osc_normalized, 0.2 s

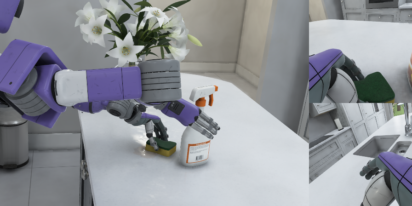R 480 -458 188, 75 -28 -60, -35 -93 -1, 88, tips 15 -5 124, 21 98 126, 4 98 125, -12 99 121. L 568 -268 27, 9 -48 -87, -100 -5 -8, 46, tips 16 -15 125, 21 -75 126, 4 -75 125, -12 -77 122. Camera -601 -916 660, 81 48 -34, 53 -85 8

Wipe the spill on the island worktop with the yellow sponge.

[0.000, 0.000, 0.000, 0.000, 0.000, 0.000, -0.84, 0.000, 0.000, 0.000, 0.000, 0.000, 0.000, 0.000, 0.000, 0.000, 0.000, 0.000, 0.000, 0.004, 0.001, -0.002, 0.000, 0.000, 0.000, 0.36, 0.000, 0.000, 0.000, 0.000, 0.000, 0.000, 0.000, 0.000, 0.000, 0.000, 0.000, 0.000]
